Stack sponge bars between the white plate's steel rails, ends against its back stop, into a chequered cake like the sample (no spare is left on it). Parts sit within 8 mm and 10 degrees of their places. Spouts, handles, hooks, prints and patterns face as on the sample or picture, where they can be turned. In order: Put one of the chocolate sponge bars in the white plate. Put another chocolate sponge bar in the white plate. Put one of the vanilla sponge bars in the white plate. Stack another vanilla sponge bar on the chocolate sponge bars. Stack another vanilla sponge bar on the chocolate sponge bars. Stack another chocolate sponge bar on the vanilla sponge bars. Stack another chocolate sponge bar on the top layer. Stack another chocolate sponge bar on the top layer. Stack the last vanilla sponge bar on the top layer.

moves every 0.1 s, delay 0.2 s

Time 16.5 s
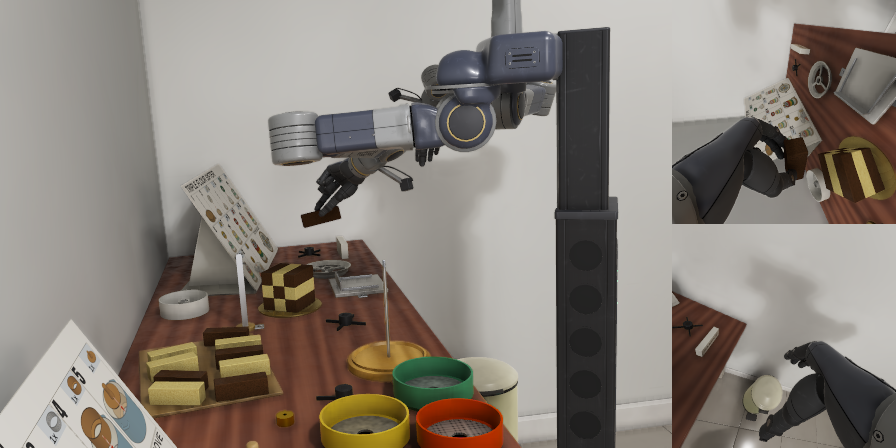C511 R555558736487599499506502600096t515488623i521606624m504606625r487607622l472604602e633520733 L492576661428569492511500401023t516473624i524434625m506436625r490459560l479459555e482527579

L529534524
L525537520
L521541516
L515541512e515522519
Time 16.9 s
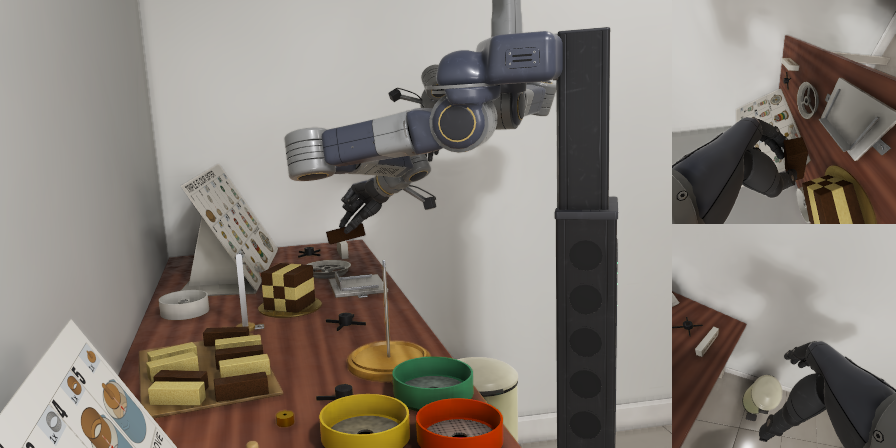C511 R555558736487599499506502600096t515488623i521606624m504606625r487607622l472604602e633520733 L505591672428569491512500401023t516473624i524434625m506436625r490459560l479459555e488538598

L509535507e512516513
L505526503i499503500
L503518500
L502510499
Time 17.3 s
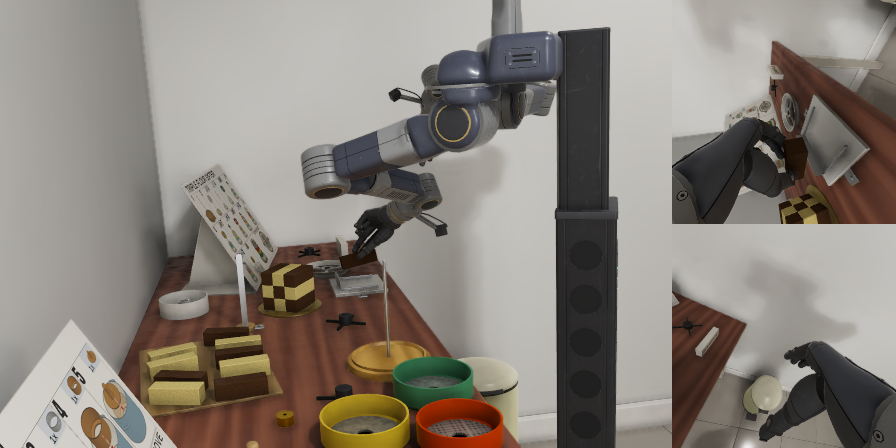C511 R555557736487599499506502600096t515488623i521606624m504606625r487607622l472604602e633520733 L509607676428569491512500401023t516473624i524434625m506436625r490459560l479459555e494546604

L501504499
L500500499500499500500
hold
hold
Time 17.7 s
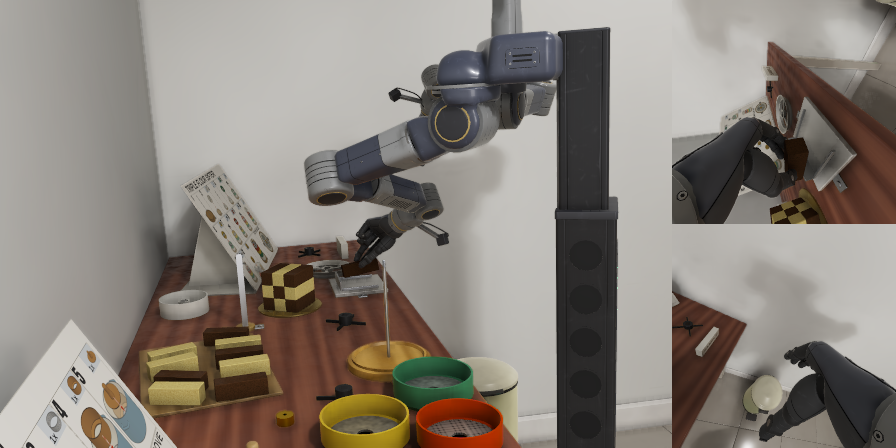C511 R555557736487599499506502600096t515488623i521606624m504606625r487607622l472604602e633520733 L509610676428569491512500401023t516473624i523434626m506436625r491459560l479459555e494548604

L501501498503501504500
L502503498505502508500
L502505498506503510500
L502506499506502509500
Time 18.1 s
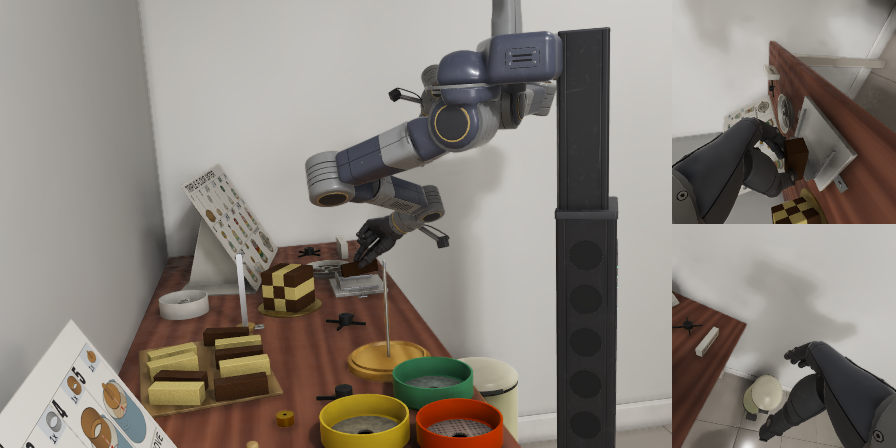C511 R555557736487599499506502600096t515488623i521606624m504606625r487607622l472604602e633520733 L509610676424565494511504401023t516473624i523434626m506436625r490459560l479459555e495549605

L501509499504501505500
L500512499e504504503
L500513498500500501500e504503503
L500511498
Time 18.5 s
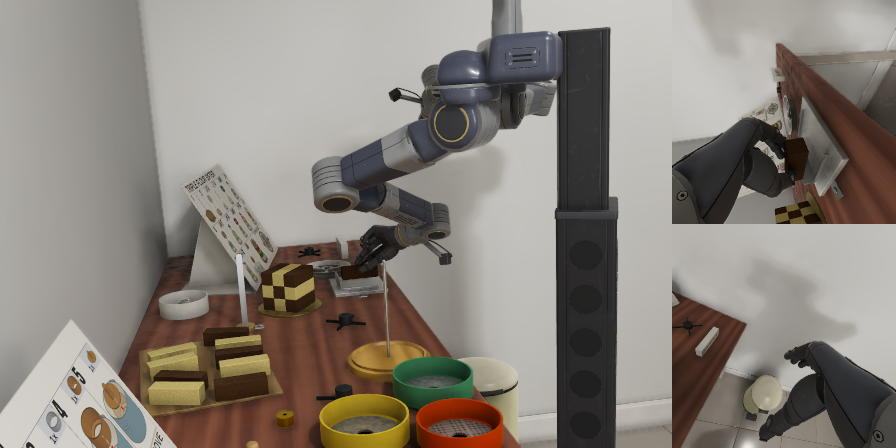C511 R555557736487599499506502600096t515488623i521606624m504606625r487607622l472604602e633520733 L509614677419559499509511401023t516473624i523434626m506436625r490459560l479459555e498552607

L499508498
L499505497
hold
L500500499
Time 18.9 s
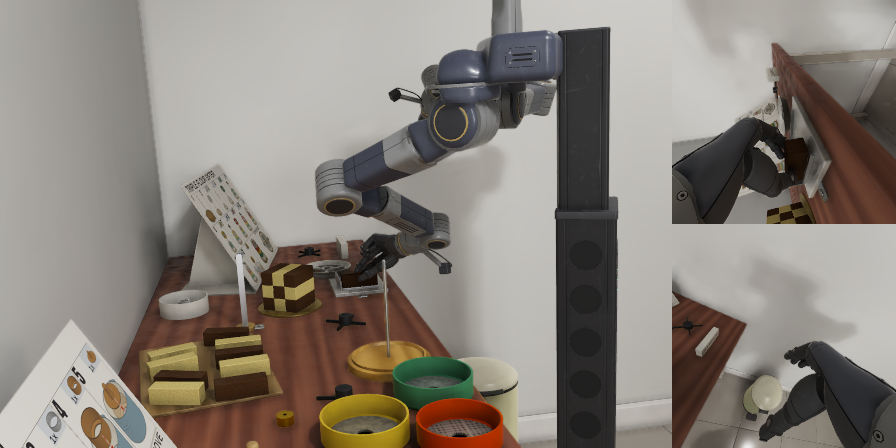C511 R555557736487599499506502600096t515488623i521606624m504606625r487607622l472604602e633520733 L509618676419558499509511401023t516473624i523434626m506436625r490459560l479459555e499554607

hold
hold
Lt499497499i500502499m500501500
L500500499t500499500i500501500m500501500
Lt500501500i500499500m500499500
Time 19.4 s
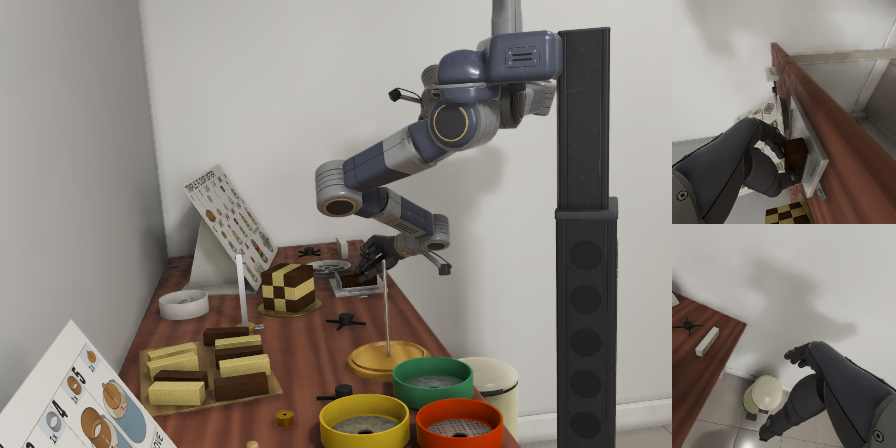C511 R555557736487599499506502600096t515488623i521606624m504606625r487607622l472604602e633520733 L509619676419558499509511401023t515473624i523434625m506436625r490459560l479459555e499554607

L501499498t501502500i500497500m500498500
L501492498t500503500i500496500m500496500
L500483498t500505500i500495500m500495500
L498475495500500499500t500506500i500493500m500491500r500500502l500500502
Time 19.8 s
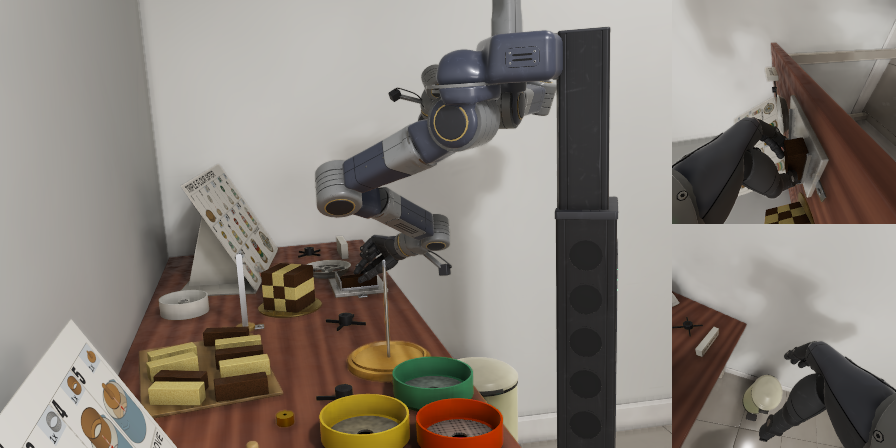C511 R555557736487599499506502600096t515488623i521606624m504606625r487607622l472604602e633520733 L509618676419558499509511401027t516475624i524432625m506434625r490459560l479459555e498554606

L497471489t500505500m500493500r500501503e487483492
L492468476500500498500i500497500r500501504e481478482
L488469467499499497500l500500502e479481470
L492481477r500500502e488502469
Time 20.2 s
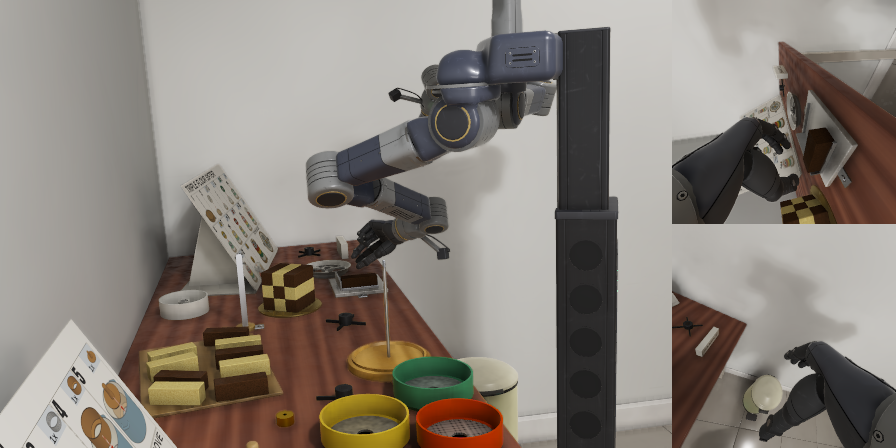C511 R555558736487599499506502600096t515488623i521606624m504606625r487607622l472604602e633520733 L507605671420560499509511401040t515481624i524425625m506425625r491460563l479460556e492546601

L498494491r499500502e500525474
L501499499l500501501e508536477
Le512538476
Le514535477
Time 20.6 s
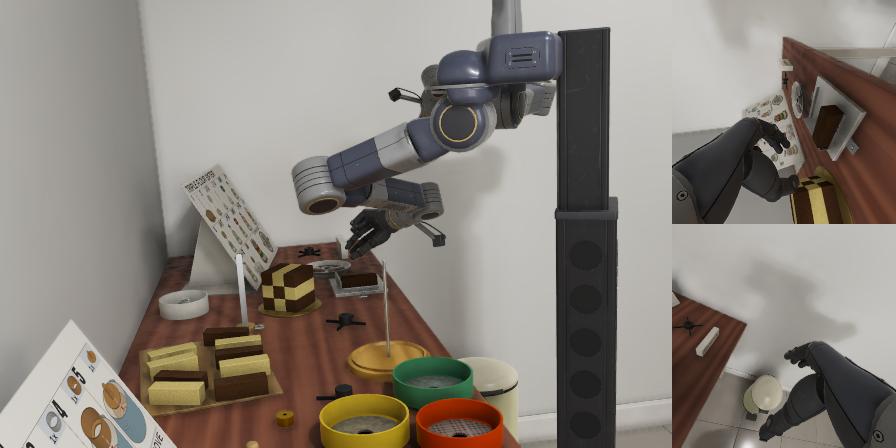C511 R555557736487599499506502600096t515488623i521606624m504606625r487607622l472604602e633520733 L505600665421561498510509401041t515481624i524425625m506425625r490460566l478460558e491554589

Ll501501501e517534478
Le520533479
Le524533479
Le527531481
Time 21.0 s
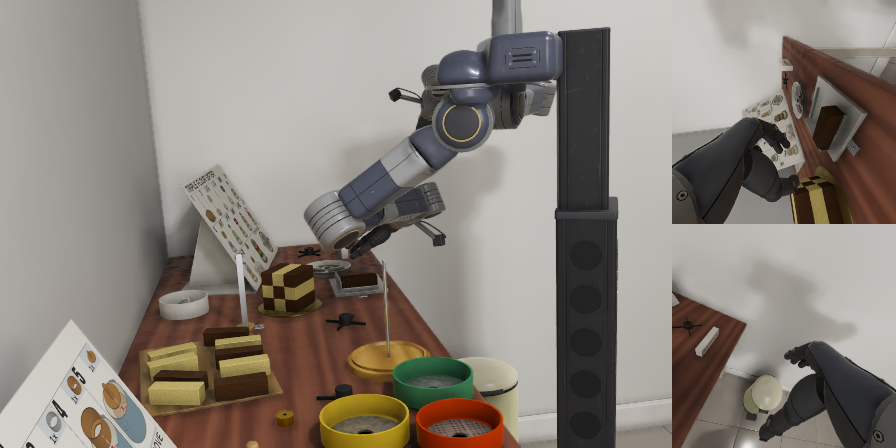C511 R555557736487599499506502600096t515488623i521606624m504606625r487607622l472604602e633520733 L505600665421561498510509401041t515481624i524425625m506425625r490460566l479461559e499569579

L500500499e530529482
Le533528484
Le535526486
L501498498
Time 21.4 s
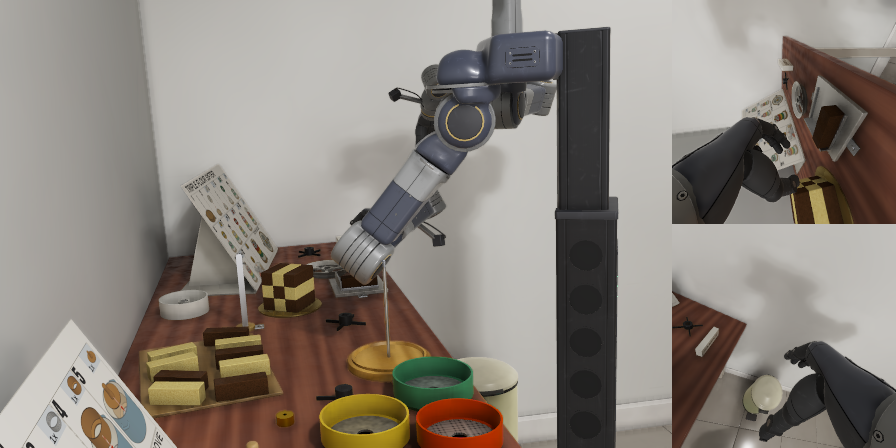C511 R555558736487599499506502600096t515488623i521606624m504606625r487607622l472604602e633520733 L505601666421561498510509401041t515481624i524425625m506425625r490460566l479461559e509580573

hold
hold
hold
hold
Le496497502
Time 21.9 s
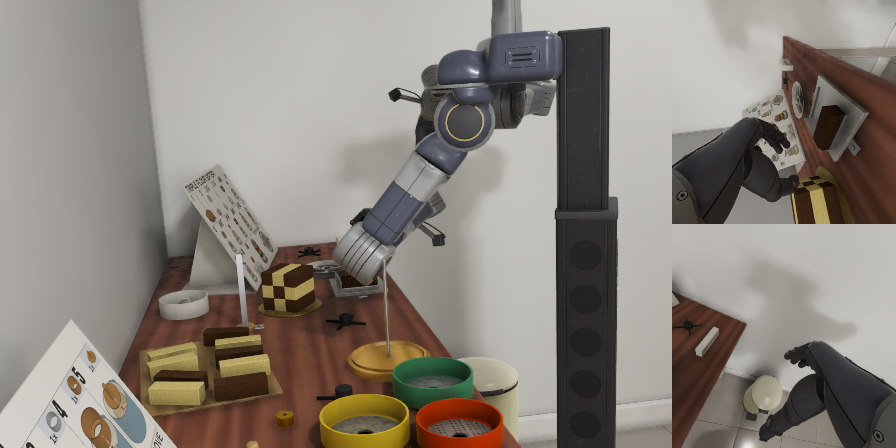C511 R555557736487599499506502600096t515488623i521606624m504606625r487607622l472604602e633520733 L505600665421561498510509401041t515481624i524425625m506425625r490460566l479461559e509580573

L501500499e485487508
Le477477513
Le476472516
Le477471517
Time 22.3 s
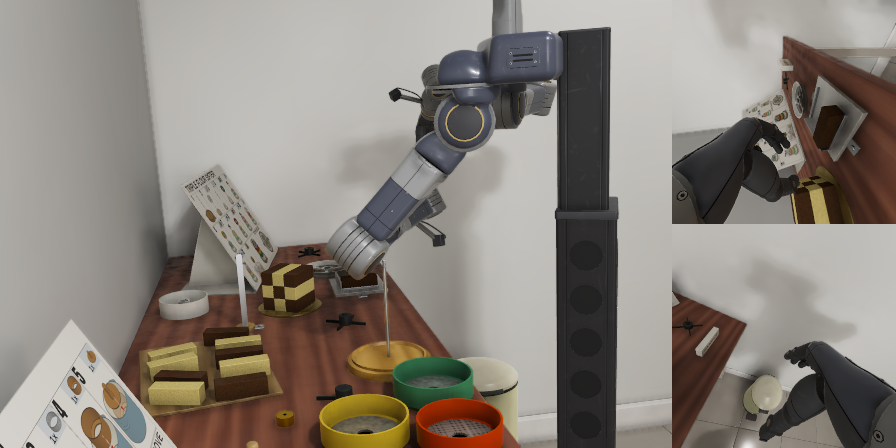C511 R555557736487599499506502600096t515488623i521606624m504606625r487607622l472604602e633520733 L505600665421561498510510401041t515481624i524425625m506425625r490460566l479461559e506577574

Le480471518
Le482470519
Le485470520
Le490477515
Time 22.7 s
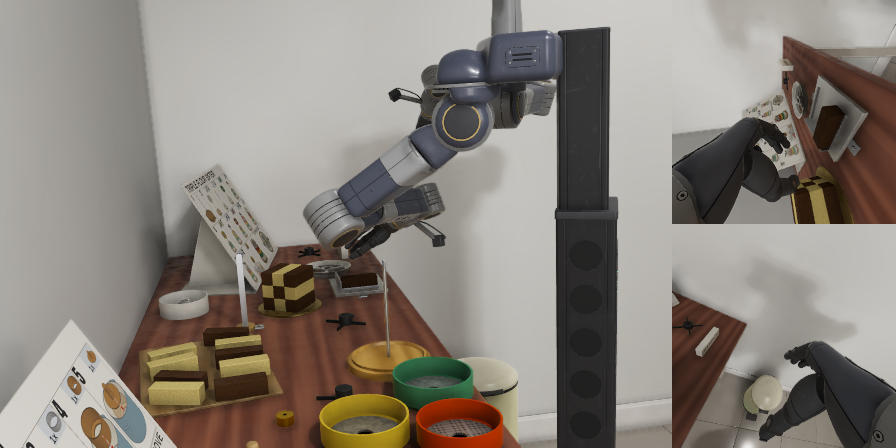C511 R555557736487599499506502600096t515488623i521606624m504606625r487607622l472604602e633520733 L505600665421561498510510401041t515481624i524425625m506425625r490460566l479461559e496565582

hold
hold
hold
R501496498 L501496499
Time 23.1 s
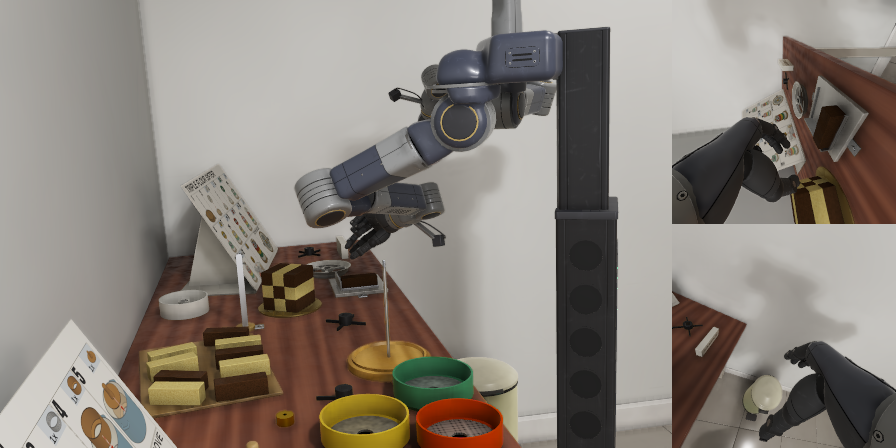C511 R555557736487599499506502600096t515488623i521606624m504606625r487607622l472604602e633520733 L505600665421561498510510401041t515481624i524425625m506425625r490460566l479461559e491555588

R501489499e499491500 L501489499e500490500
R500481499e500481500 L500482499e500481500
R500477498e499477500 L500477498e500477500
R501475498e499478501 L501475498e499478500
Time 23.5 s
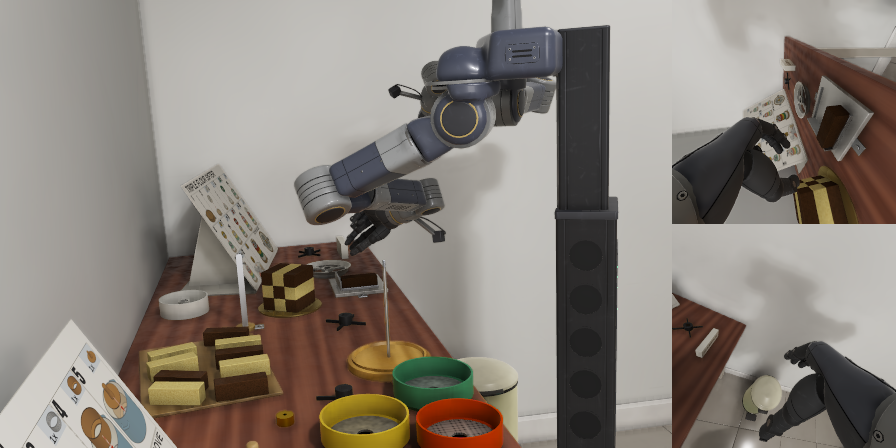C511 R555554736487599499506502600096t515488623i521606624m504606625r487607622l472604602e633518733 L505597665421561498510510401041t515481624i524425625m506425625r490460566l479461559e491554588

R501476499e499479500 L501476499e500479500
R501482499e500481500 L500482499e501480500
R500490498e500487500 L500490499e501486500
hold
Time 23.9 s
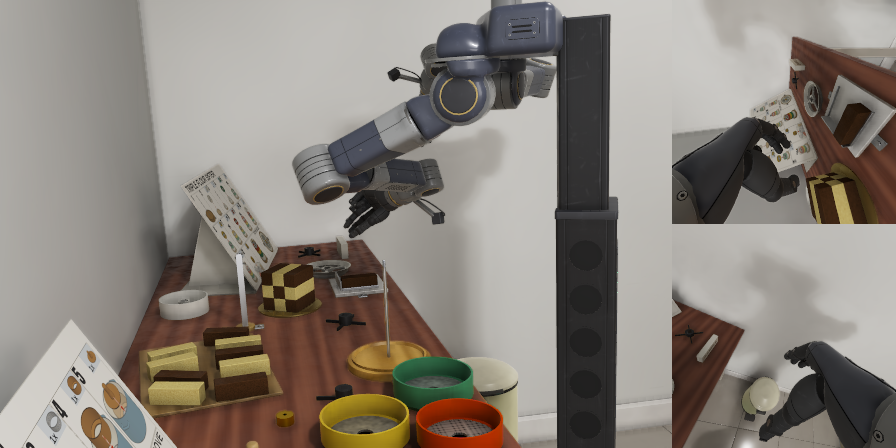C511 R555543736487599499506502600096t515488623i521606624m504606625r487607622l472604602e633506733 L505586665421561498510510401041t515481624i524425625m506425625r490460566l479461559e491541588

R501499499
R501499499
hold
Lt500501500i500499500m500499500
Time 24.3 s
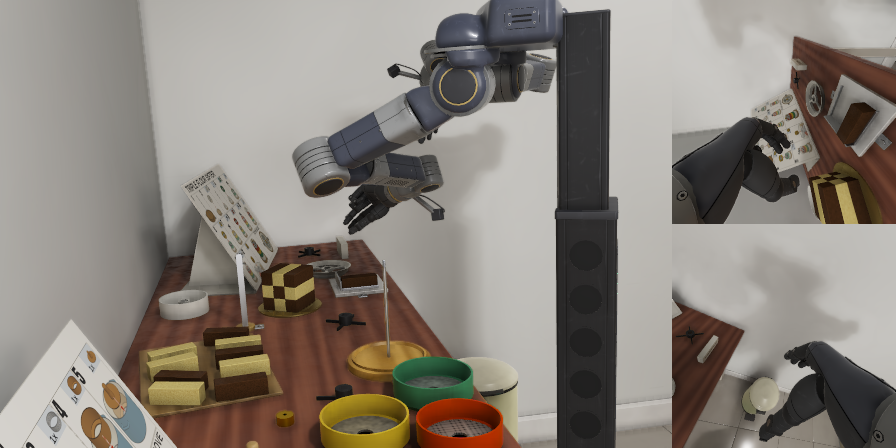C511 R555543736487599499506502600096t515488623i521606624m504606625r487607622l472604602e633505733 L505585665421561498510509401041t515481624i524425625m506425625r490460566l479461559e491540588

L497497497t500503500i500498500m500497500
L490494495500499499500
L480492491500498497500
L471491486500498495500i500499500
L465493478501498494500
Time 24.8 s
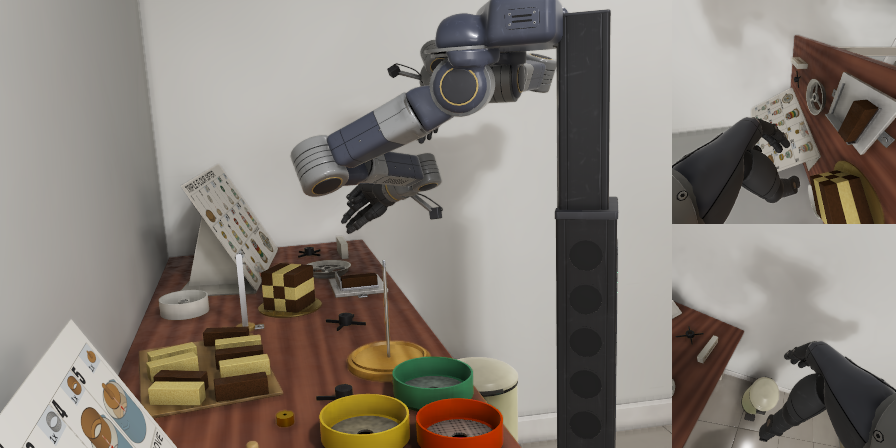C511 R555542736487599499506502600096t515488623i521606624m504606625r487607622l472604602e633505733 L502584664422562497511509401046t515483624i524423625m506422625r490460566l479461559e489538583

L461496470501498494500e490479449
L461501464500498494500e495478446
L464505460500498494500e501480444
L468509458500499494500e507481445
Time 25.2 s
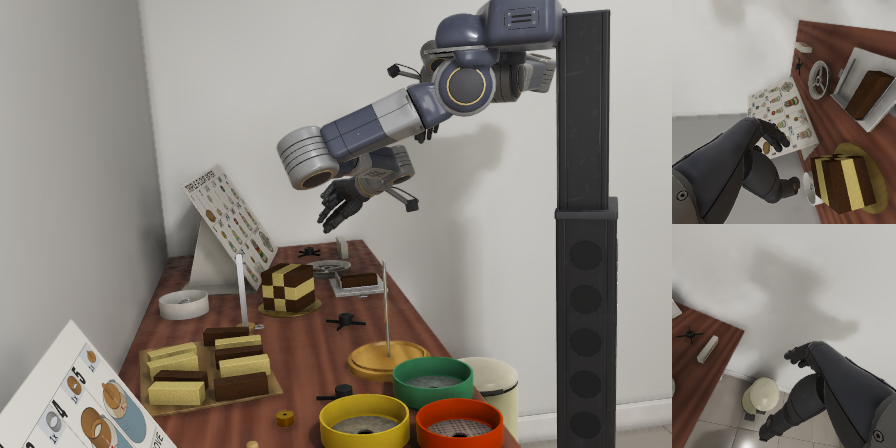C511 R555542736487599499506502600096t515488623i521606624m504606625r487607622l472604602e633505733 L485582653428569495515509401047t515484624i524423625m506422625r490460566l479461559e486530561

L470510456500499495500e512482448
L473511455500499496500e515481451
L476512454500499496500
L479513453499499496500
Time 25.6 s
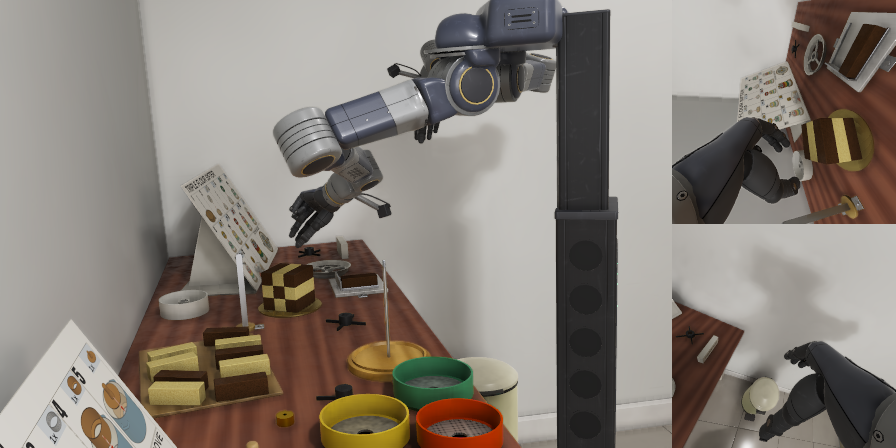C511 R555542736487599499506502600096t515488623i521606624m504606625r487607622l472604602e633505733 L473586637433574494517507402047t515484624i524423625m506422625r490460566l479461559e489524543

L481514452499500496500
L482513451500500496500
L484513450500500496500
L486512450499500496500
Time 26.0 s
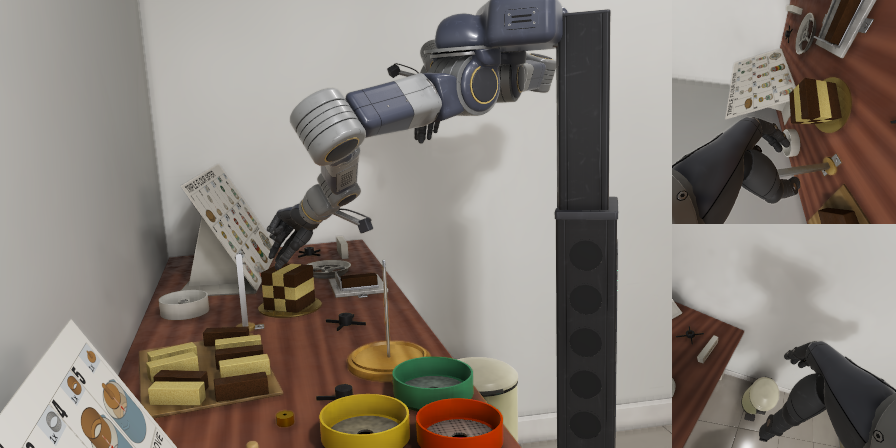C511 R555542736487599499506502600096t515488623i521606624m504606625r487607622l472604602e633505733 L462593613439579493518505402047t515484624i524423625m506422625r490460566l479461559e502516520

L488512450499499497500
L489512449500499497500
L491512449500500497500
L493510448499500497500
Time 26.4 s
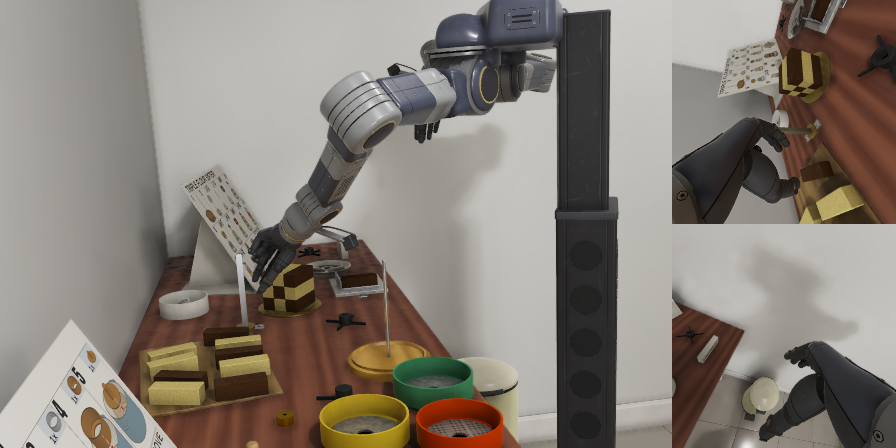C511 R555542736487599499506502600096t515488623i521606624m504606625r487607622l472604602e633505733 L456599591443582492519504402047t515484624i524423625m506422625r490460566l479461560e515512509

L495510448499499497500
L497510448499499497500
L498509448499499497500
L500508448500499497500
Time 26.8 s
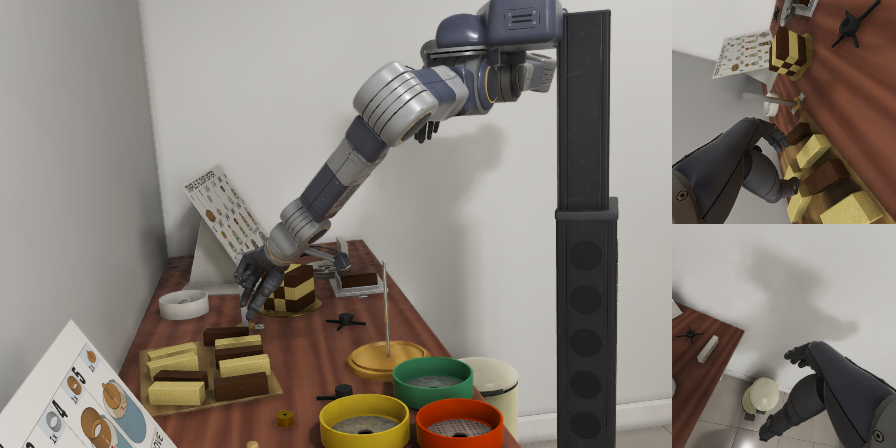C511 R555542736487599499506502600096t515488623i521606624m504606625r487607622l472604602e633505733 L454604568447584491520502402047t515484624i524423625m506422625r490460566l479461560e525510503

L503508448500500497500e521502492
L506507454499500498500
L507506463499499498500
L507505473
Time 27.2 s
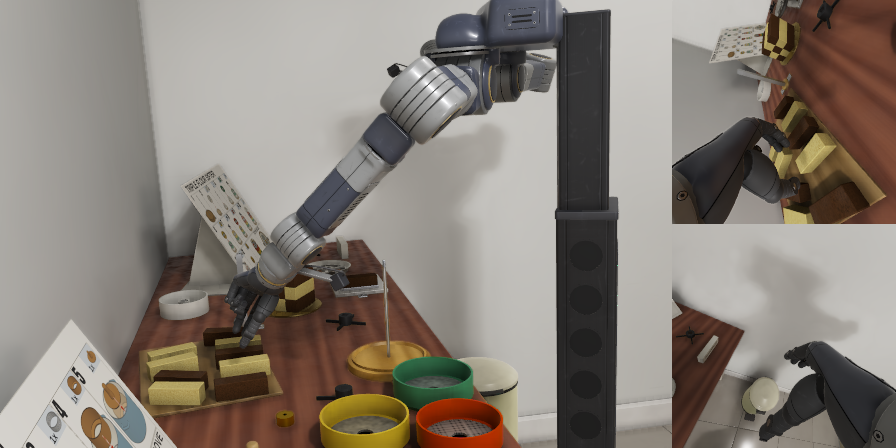C511 R555542736487599499506501600096t515488623i521606624m504606625r487607622l472604602e633504733 L454608544450586490521501402047t515484624i524423625m506422625r490460566l479461560e534510499

L506503482500500499500
L504502491
L502500497
hold
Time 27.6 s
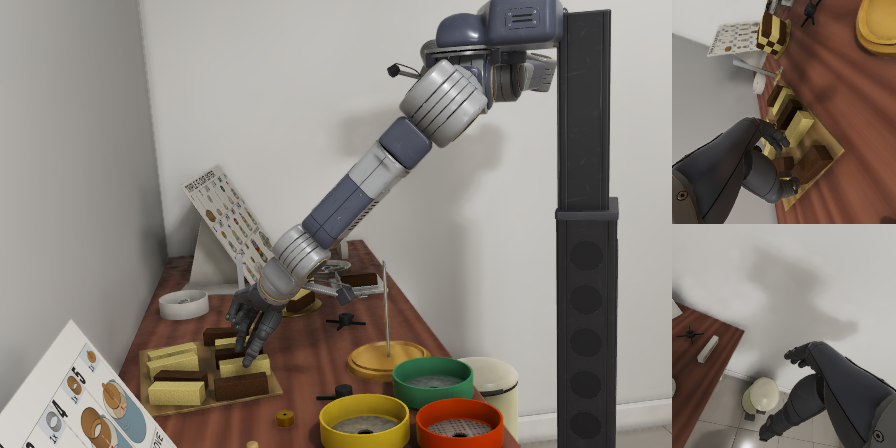C511 R555542736487599499506501600096t515488623i521606624m504606625r487607622l472604602e633505733 L457610534452587490521500402047t515484624i524423625m506422625r490460566l479461560e538511498

L501499500
hold
L499502499
L495505499
L494511499
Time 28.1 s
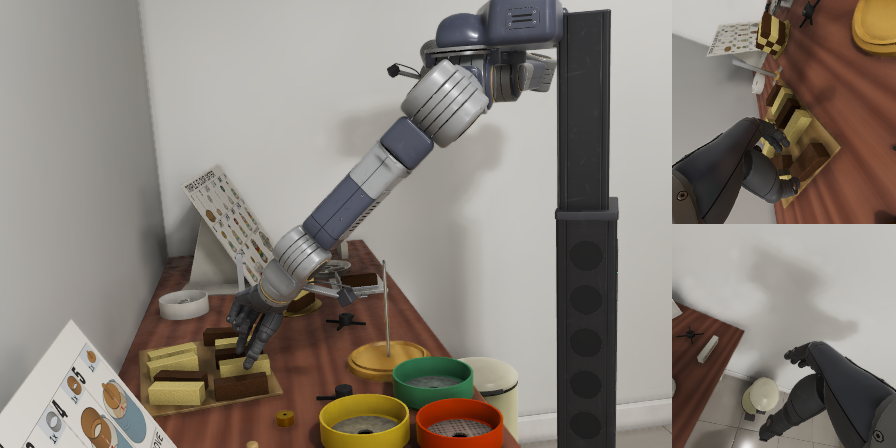C511 R555542736487599499506502600096t515488623i521606624m504606625r487607622l472604602e633504733 L457610534452587490521500402047t515484624i524423625m506422625r490460566l479461560e537511499

L496517500t500499500i500501500m500501500
L498517500500500499500t500495500i500505500m500505500
L500514500
L501510500t500495500i500505500m500505500
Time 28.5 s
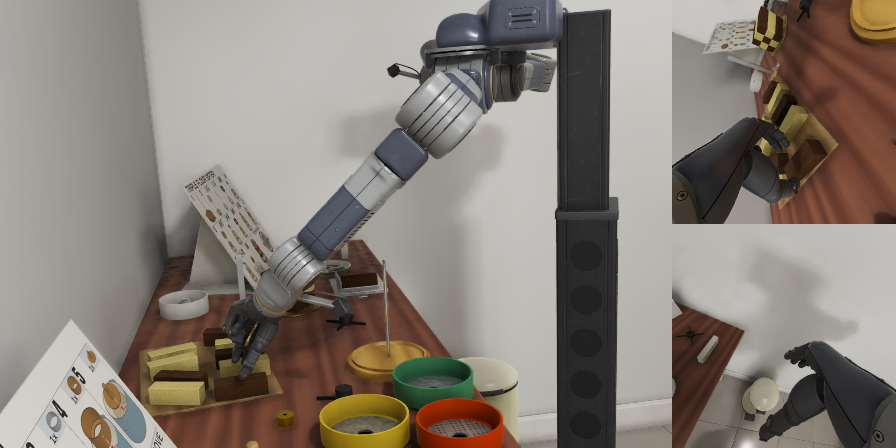C511 R555542736487599499506502600096t515488623i521606624m504606625r487607622l472604602e633505733 L455615533452587490521500402046t515484624i524423625m506422625r490460566l479461560e535516500

L501506500t500496500i500505500m500505500
L501503500t500497500i500505500m500505500
Lt500497500i500505500m500505500
Lt500496500i500505500m500505500
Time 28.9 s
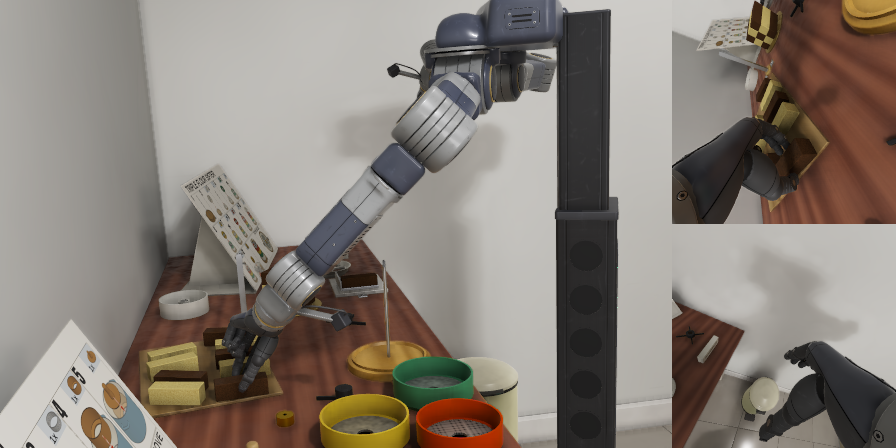C511 R555542736487599499506501600096t515488623i521606624m504606625r487607622l472604602e633505733 L454620533453588490521500402033t515478624i524430626m506430625r490460566l479461560e534520501

Li500506500m500505500
Lt499500500i500501500m500501500
Lt500495499i500502499m500501499r500500499l500500499
Lm500501499r500500497l500500498
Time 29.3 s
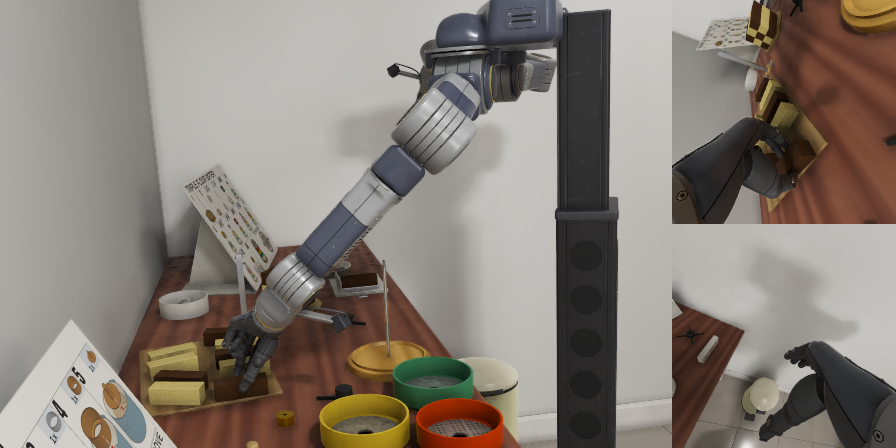C511 R555542736487599499506502600096t515488623i521606624m504606625r487607622l472604602e633505733 L454620533453588490521500402027t515476625i524435626m506434626r490460566l479461560e534520501

L500495501500500501500t501493499i499503499m500503499l500500497
L499488504r500500497
L496483513500500502500r500500497l501499498
L494481524499501504500i500504499l501499498
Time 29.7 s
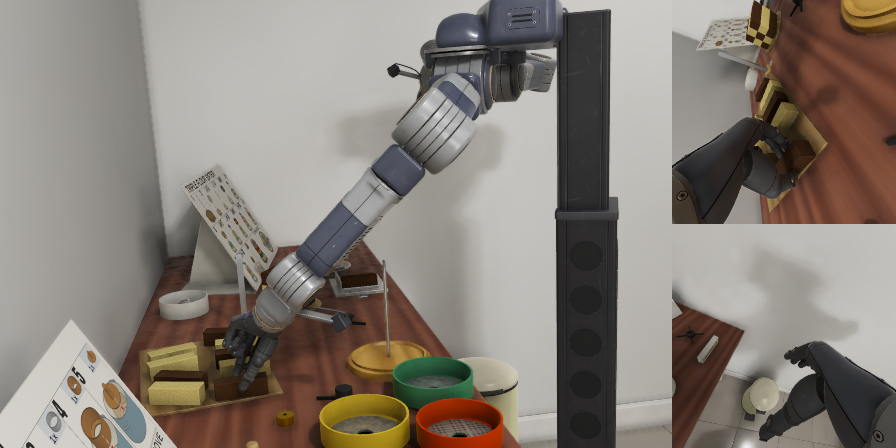C511 R555542736487599499506501600096t515488623i521606624m504606625r487607622l472604602e633505733 L454619533452587489521500402025t515475624i524435625m507434625r490460564l479461557e534518500

L495480536499501505500r500499498
L498480545499500505500
L503481549500500504500
L507483550500500503500
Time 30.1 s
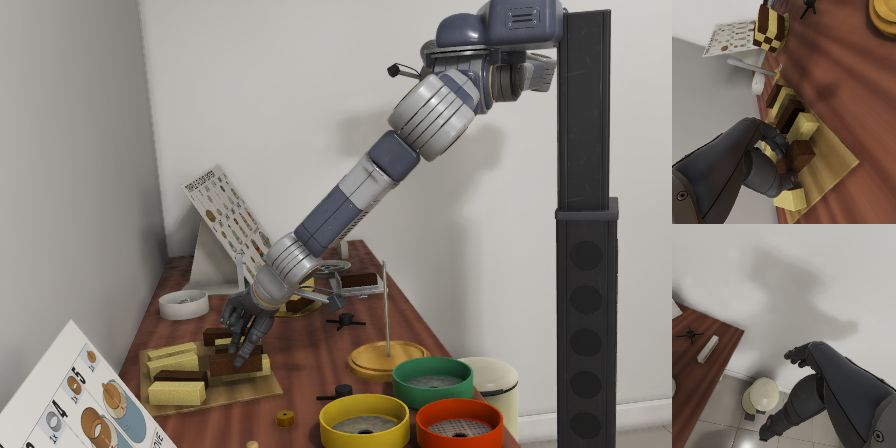C511 R555542736487599499506501600096t515488623i521606624m504606625r487607622l472604602e633504733 L451611546448584489520500402024t515474624i524436625m507435625r490460561l479460555e531514501

L509485550499500503500i499502500r500499499l500500499
L512486550
L514486549500500502500
L516486549
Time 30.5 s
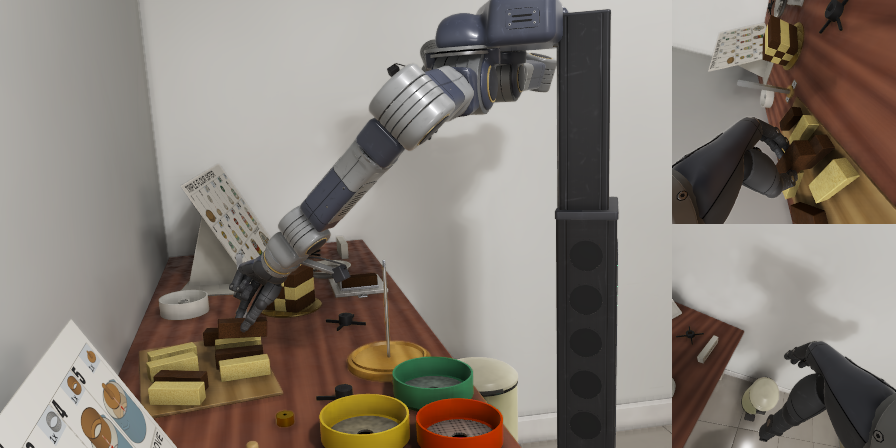C511 R555542736487599499506501600096t515488623i521606624m504606625r487607622l472604602e633504733 L453604566444582488521500402023t515474624i524436625m507435625r490459561l479460555e526511503

L518486549
L518486547500500501500t500495499i500504499m500503499
L519487547
L521488547e469507528
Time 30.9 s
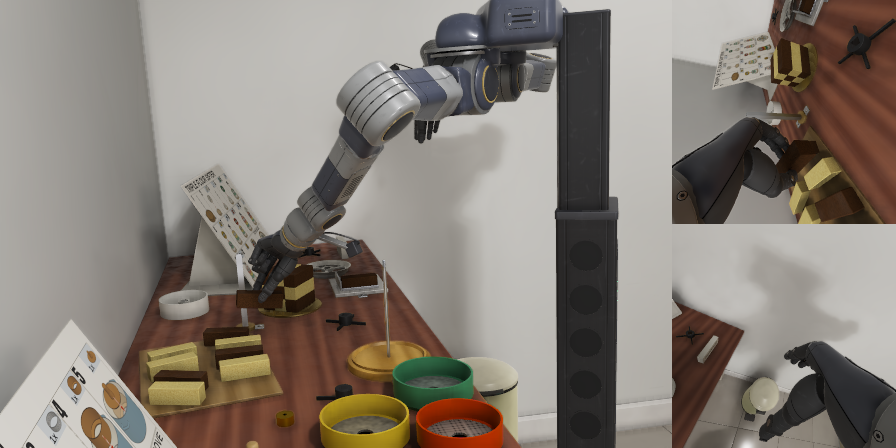C511 R555542736487599499506501600096t515488623i521606624m504606625r487607622l472604602e633504733 L460598588443581488521500402023t516474624i523435626m507435625r490459560l479460554e514510509

L522488547e468508534
L522488546e470510536
L523489546e472513539
L524490546501501499500e475514544
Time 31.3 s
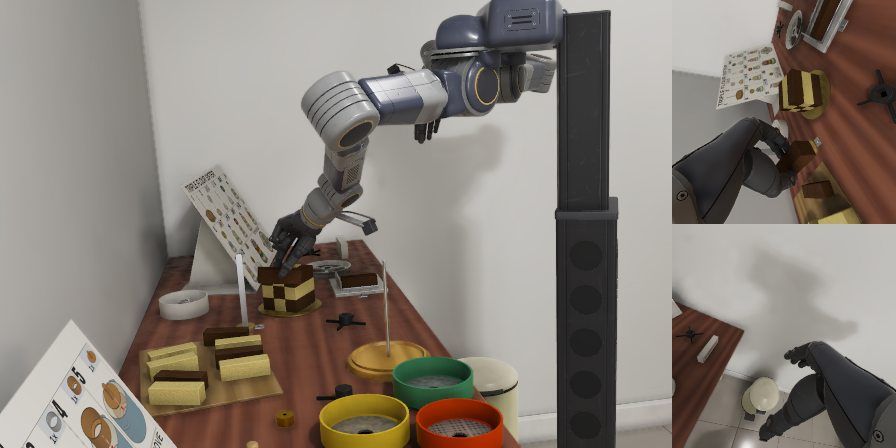C511 R555542736487599499506501600096t515488623i521606624m504606625r487607622l472604602e633505733 L469592612442581488521500402023t515474624i524436625m507436625r490459560l479460554e497513525

L525490546e478515547
L526491545e481516550
L526493545500501499500e485514554
L526494545500501498500e490514554
